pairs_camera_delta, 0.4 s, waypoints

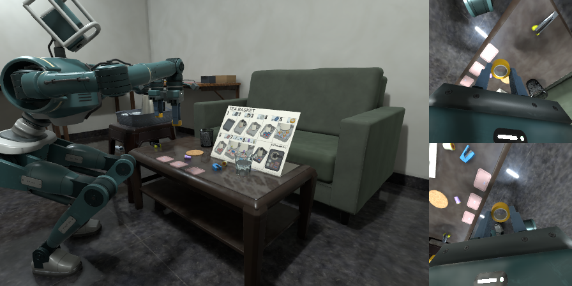R -154 -94 979, 1 96 26, -5 26 -96, 37. L -294 -159 1272, 1 96 26, 29 -25 92, 38. Base. Camera 817, -1 -96 -26

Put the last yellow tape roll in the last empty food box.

R: position x=+0 y=+0 z=+0 rotation rx=+0.1 ry=+0.0 rz=+0.0 grip=-2 | L: position x=+0 y=+0 z=+0 rotation rx=+0.1 ry=+0.0 rz=+0.1 grip=-2 | base forward=-16 left=+28 turn_left=+6.2
